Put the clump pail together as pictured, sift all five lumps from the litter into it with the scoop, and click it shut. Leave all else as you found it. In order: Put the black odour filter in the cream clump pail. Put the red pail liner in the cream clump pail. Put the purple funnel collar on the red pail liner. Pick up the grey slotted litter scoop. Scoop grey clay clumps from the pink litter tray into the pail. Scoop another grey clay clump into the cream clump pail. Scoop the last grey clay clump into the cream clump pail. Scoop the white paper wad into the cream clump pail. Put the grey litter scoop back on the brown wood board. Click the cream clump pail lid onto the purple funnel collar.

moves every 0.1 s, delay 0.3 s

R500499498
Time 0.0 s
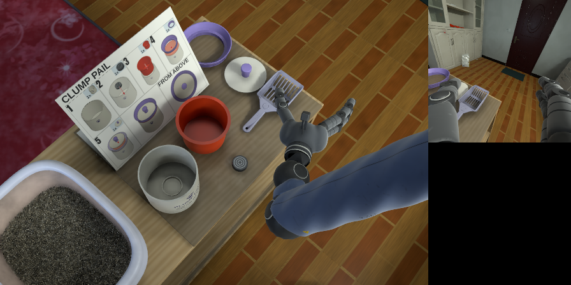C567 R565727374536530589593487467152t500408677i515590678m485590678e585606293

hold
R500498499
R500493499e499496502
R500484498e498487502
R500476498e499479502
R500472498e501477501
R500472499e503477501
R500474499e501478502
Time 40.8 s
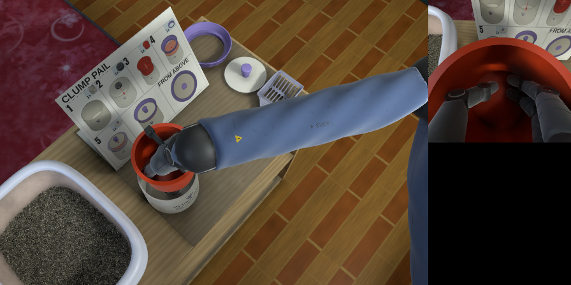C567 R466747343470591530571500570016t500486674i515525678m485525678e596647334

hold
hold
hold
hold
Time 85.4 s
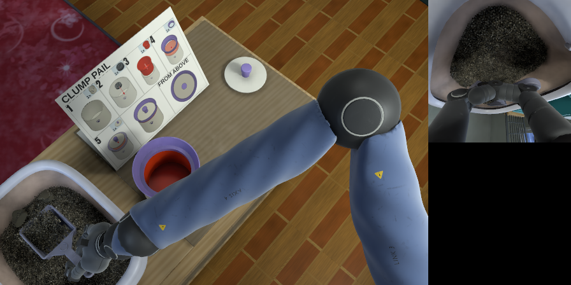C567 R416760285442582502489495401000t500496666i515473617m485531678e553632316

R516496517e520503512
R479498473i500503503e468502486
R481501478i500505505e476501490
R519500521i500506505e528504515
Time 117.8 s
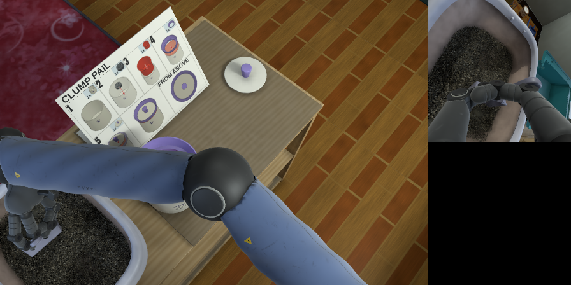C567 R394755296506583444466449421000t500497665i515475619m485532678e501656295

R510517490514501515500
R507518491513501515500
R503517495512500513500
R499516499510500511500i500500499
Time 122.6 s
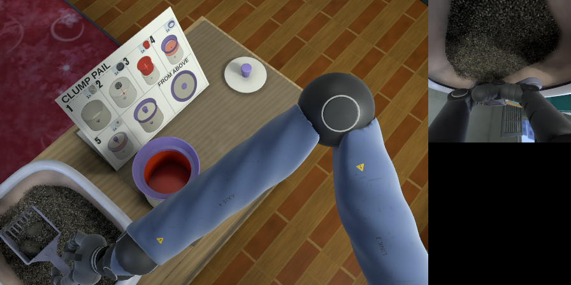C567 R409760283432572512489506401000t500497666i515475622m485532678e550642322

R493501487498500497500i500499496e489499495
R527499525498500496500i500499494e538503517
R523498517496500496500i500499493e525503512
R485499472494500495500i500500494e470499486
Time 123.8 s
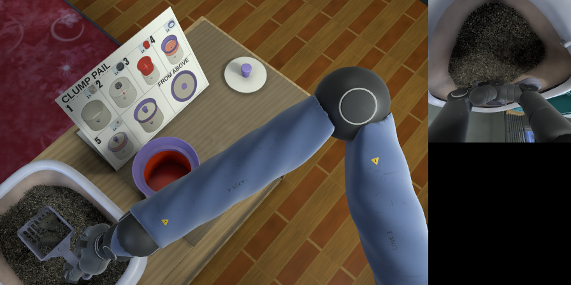C567 R411760280443582503489495401000t500496666i515474616m485532678e548641320

R468498469506500508500e459502483
R475498483509500509500e477503492
R514498528510500510500e531509518
R517496527508500510500e528509518
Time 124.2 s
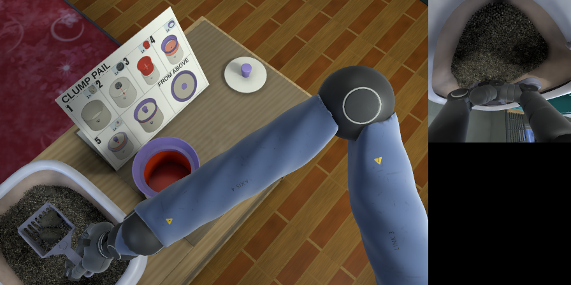C567 R413760283439579505489498401000t500496666i515474617m485531678e555641323

R482497484504500507500e474505492
R468500467503500503500
R499500502i500501504
R530498532500501500500i500501507e544506522
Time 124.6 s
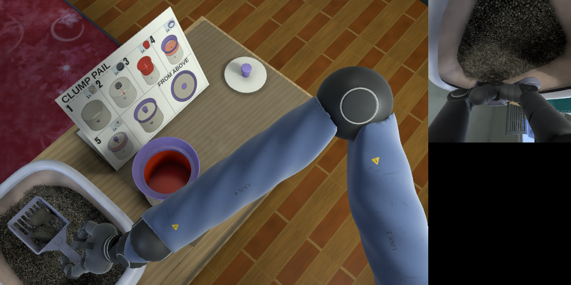C567 R409759285429569513489508401000t500496666i515474617m485531678e550643322

R515497506495500497500i500502508e513500505
R481499462492500492500i500502507e463494480
R489500474490500487500i500502503e480496489
R527497520489500485500i500501498e533501514
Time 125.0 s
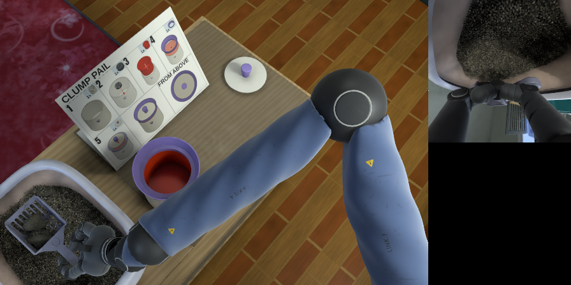C567 R413759289430570514488508401000t500496666i515475621m485531678e555643324

R532491529489500487500e536502517
R494489489490499490500e484499493
R470493468494499493500
R498498500500500498500
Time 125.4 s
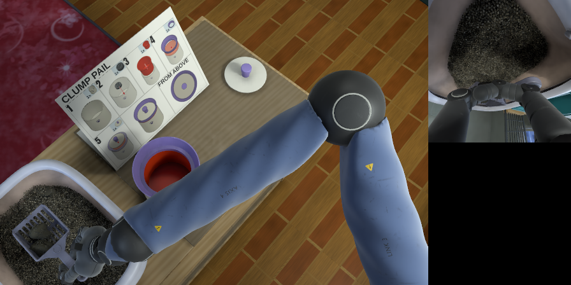C567 R415759286443582503488495401000t500497665i515476623m485532678e553641322

R528502530504501504500e538505519
R508504504507500510500e508504506
R473506466511500513500e462503485
R482506485513500513500e483505496
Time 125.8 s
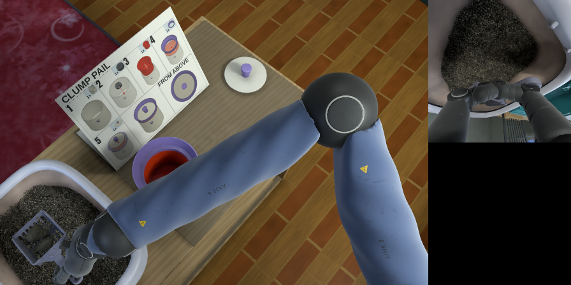C567 R413758284449586498488490401000t500497665i515476621m485532678e550640320

R513501526512500513500e530509518
R511496520507500509500e520508514
R485498483e476504491
R482500474498500497500e474500488
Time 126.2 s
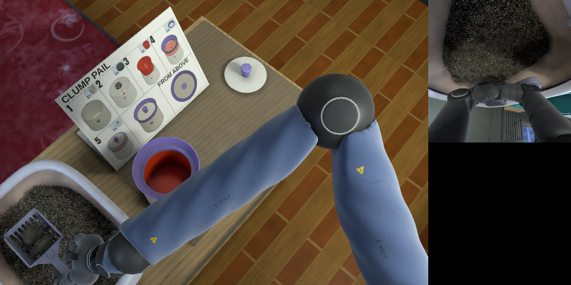C567 R411760285434575511489505401000t500497665i515476621m485532678e553641323

R503500493494500493500e503500501
R516498508494500494500e518501509
R511498506e509503506
Re500504502
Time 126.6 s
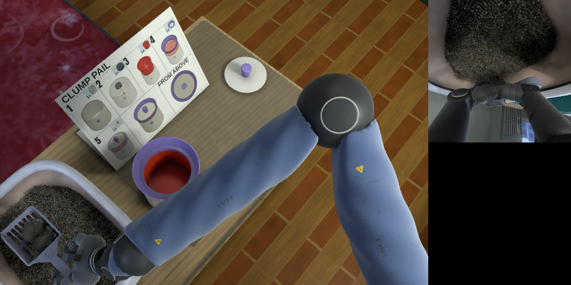C567 R409760282436576509489503401000t500497665i515476621m485532678e550641321

hold
hold
hold
hold
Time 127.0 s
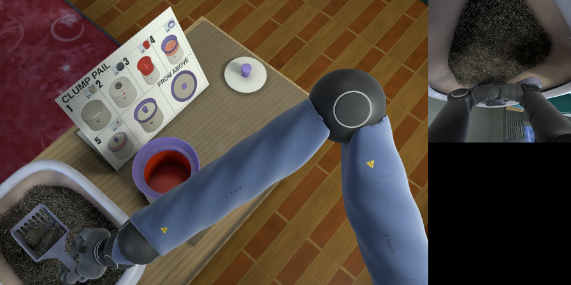C567 R412760283437578507489500401000t500497665i515476621m485532678e552641322

R501499500
hold
hold
hold
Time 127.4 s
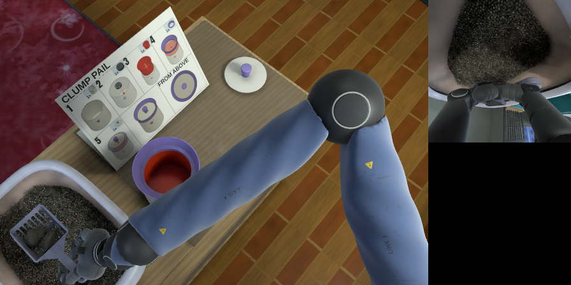C567 R412760283437578507489500401000t500497665i515476621m485532678e552641322

hold
hold
hold
hold
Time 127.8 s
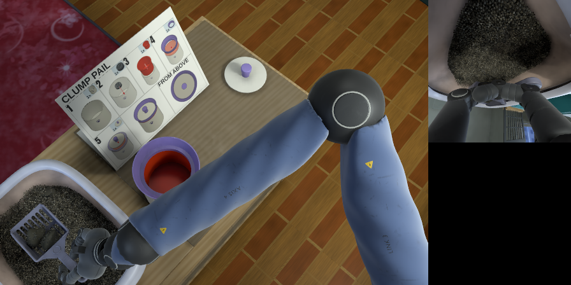C567 R412760283437578507489500401000t500497665i515476621m485532678e552641322

hold
hold
hold
hold
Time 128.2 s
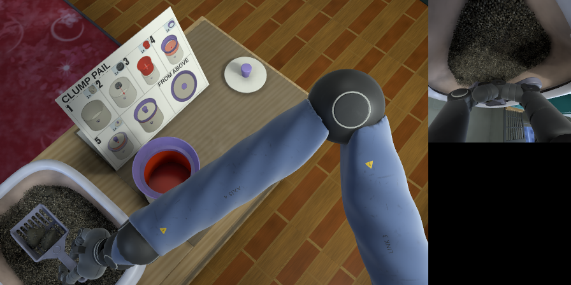C567 R412760283437578507489500401000t500497665i515476621m485532678e552641322

hold
hold
hold
hold
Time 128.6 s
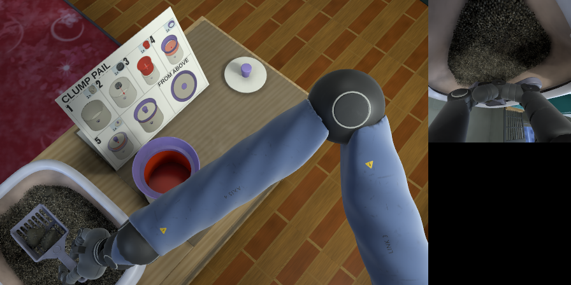C567 R412760283437578507489500401000t500497665i515476621m485532678e552641322

hold
hold
hold
hold
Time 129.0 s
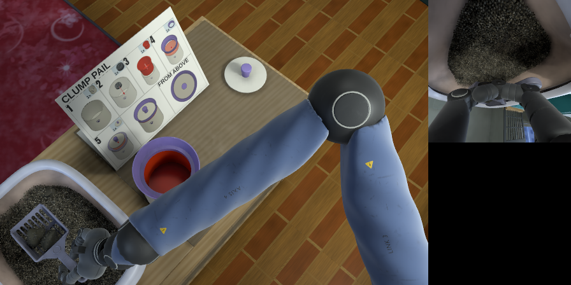C567 R412760283437578507489500401000t500497665i515476621m485532678e552641322

hold
hold
hold
hold
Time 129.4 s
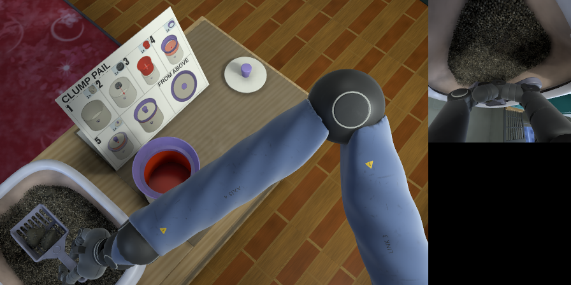C567 R412760283437578507489500401000t500497665i515476621m485532678e552641322

hold
hold
hold
hold
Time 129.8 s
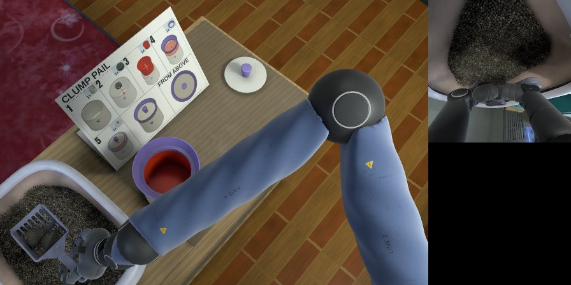C567 R412760283437578507489500401000t500497665i515476621m485532678e552641322

hold
hold
hold
hold
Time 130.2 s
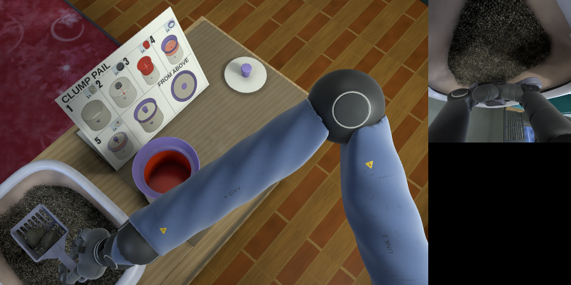C567 R412760283437578507489500401000t500497665i515476621m485532678e552641322

hold
hold
hold
hold
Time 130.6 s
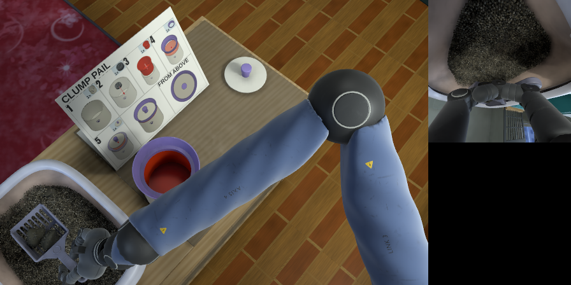C567 R412760283437578507489500401000t500497665i515476621m485532678e552641322

hold
hold
hold
hold
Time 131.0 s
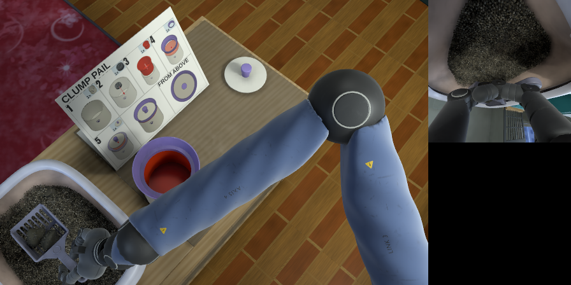C567 R412760283437578507489500401000t500497665i515476621m485532678e552641322

hold
hold
hold
hold
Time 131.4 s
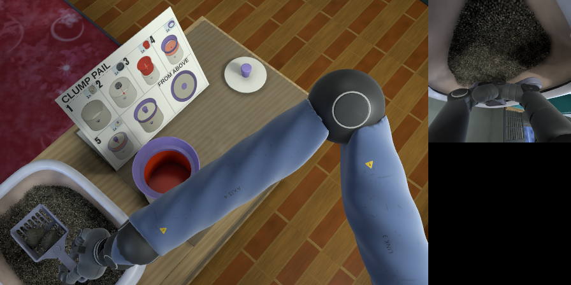C567 R412760283437578507489500401000t500497665i515476621m485532678e552641322

hold
hold
hold
hold
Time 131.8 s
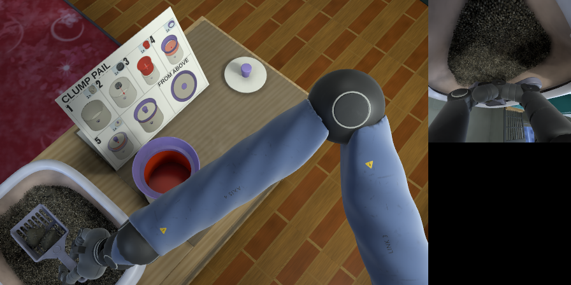C567 R412760283437578507489500401000t500497665i515476621m485532678e552641322

hold
hold
hold
hold
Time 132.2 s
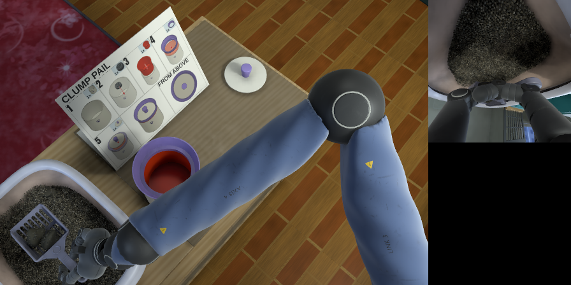C567 R412760283437578507489500401000t500497665i515476621m485532678e552641322

hold
hold
R502484496500508499500
R505469494499515498500
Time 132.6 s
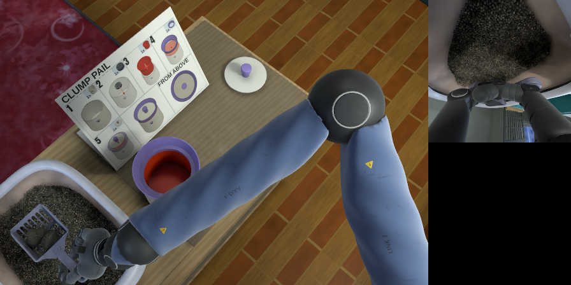C567 R412760283437578507489500401000t500497665i515476621m485532678e552641322

R513461492498518499500e499467476
R521465493499519499500
R530468496500520499500
R534473497500519499500
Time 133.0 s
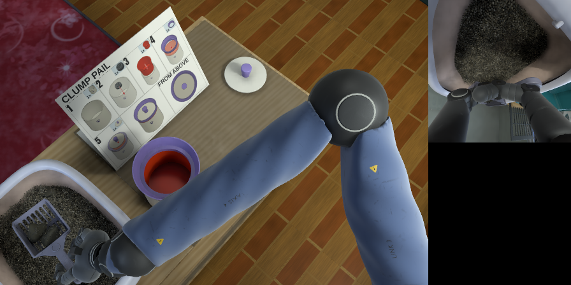C567 R414751282441579515473498404000t500497665i515476621m485532678e551633316

R537479498500519500500e508472479
R537486497500519500500e503474477
R537493497501519499500e498477477
R537497497501520499500e495481477
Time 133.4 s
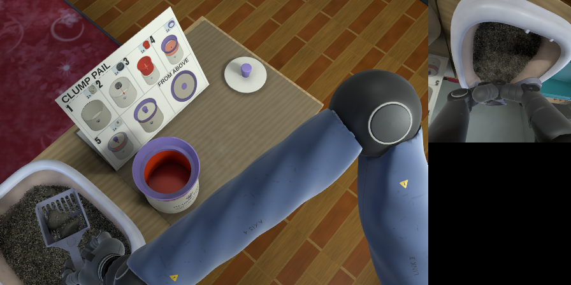C567 R426740282446579528451497413000t500497665i515476621m485532678e554623309

R538499497500520499500e494483478
R538499497500519499500e494484477
R539499499501519499500e495485479
R538499501501518499500e497488483
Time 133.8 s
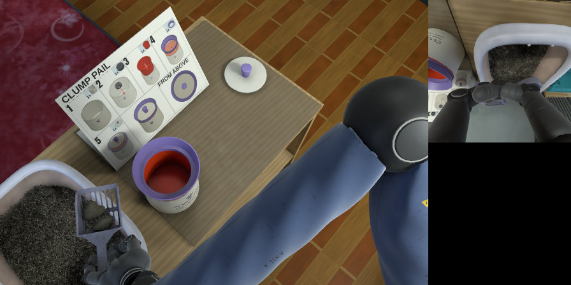C567 R442738281455579542429497430000t500497665i515476621m485532678e555613300

R532500509500515499500e503493493
R525500518499511499500e511499505
R518501528499507499500e520506517
R512500535499503499500e526511524
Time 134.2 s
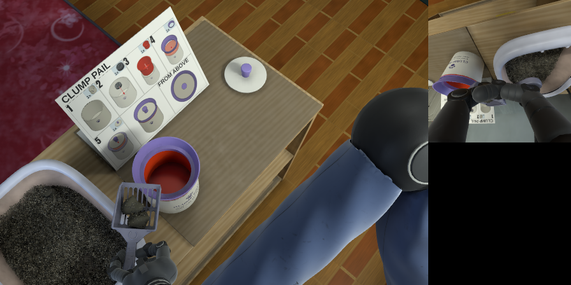C567 R459738283468579552413497452000t500497665i515476621m485532678e555605292

R509500539498501500500e530515528
R507499538498501500500e532515529
R505495531495500501500e537517528
R504491522492500502500e542517527
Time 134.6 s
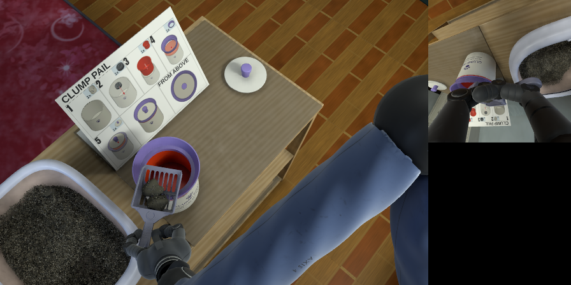C567 R465739295472581552410496457000t500497665i515476621m485532678e563608298

R503485513487500502500e546517526
R502483505484500503500e545519524
R500481502483500503500
R500482501482500503500
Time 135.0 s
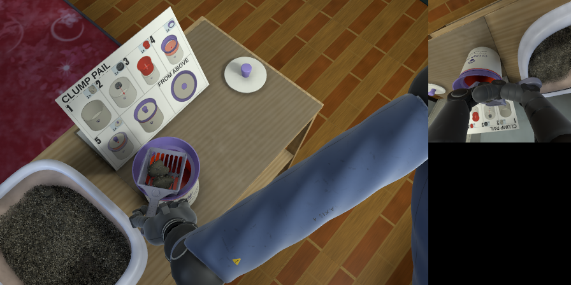C567 R467737307471585543410490458000t500497665i515476621m485532678e578614309

R500482502482499503500
R500483503482499504500
R501483504482500504500
R501483504481500503500e529526516
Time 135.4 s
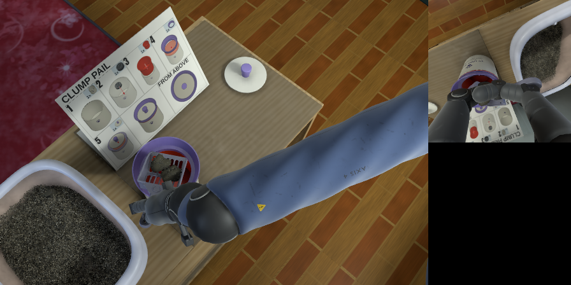C567 R467730308467593518410475463000t500497665i515476621m485532678e599624319

R501484506481499503500e526526515
R502485509482499503500e524527515
R502485512482500503500e522528515
R502487512482500503500i500498496e518527514
